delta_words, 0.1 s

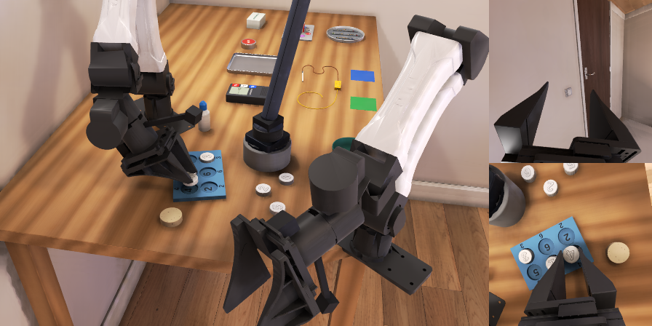R -102 570 726, 47 88 -8, -17 0 -99, 29. L 3 521 367, -79 27 -54, 46 -31 -83, 75. Camera 612, 0 60 80, 100 0 0

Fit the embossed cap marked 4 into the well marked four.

R left 3 down 8 near 4 tipaway 0 close 2
